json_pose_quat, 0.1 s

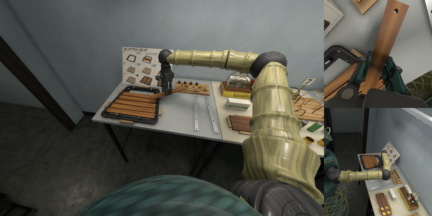R 759 -268 83, -14 -1 -99, -98 -12 14, 38. Base. Head -18 45. Camera 128 -26 592, 67 -22 -71, -31 -95 0
{"arm": {"position": [0.759, -0.268, 0.083], "rotation": [0.052, 0.745, -0.663, -0.049], "gripper": 0.038}, "base": [0.000, 0.000, 0.000], "head": [-0.316, 0.785]}

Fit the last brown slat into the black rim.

{"arm": {"position": [0.801, -0.222, 0.083], "rotation": [0.052, 0.671, -0.737, -0.061], "gripper": 0.000}, "head": [-0.314, 0.785]}
